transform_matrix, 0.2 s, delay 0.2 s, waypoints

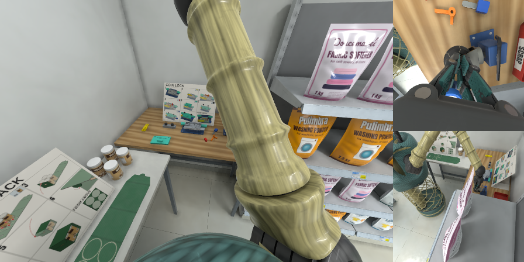R 582 -577 105, -1 0 -100, 30 -95 0, 7. Base. Head -30 38. Camera 125 -45 602, 68 -40 -62, -51 -86 0
matrix: 0.953 0.303 -0.009 0.582 0.303 -0.953 -0.001 -0.577 -0.009 -0.001 -1.000 0.105; gripper: 0.007
base: 0.000 0.000 0.000
head: -0.532 0.663

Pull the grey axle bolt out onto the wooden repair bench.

matrix: 0.325 0.946 -0.006 0.581 0.946 -0.325 0.001 -0.577 -0.001 -0.006 -1.000 0.106; gripper: 0.000
head: -0.520 0.656
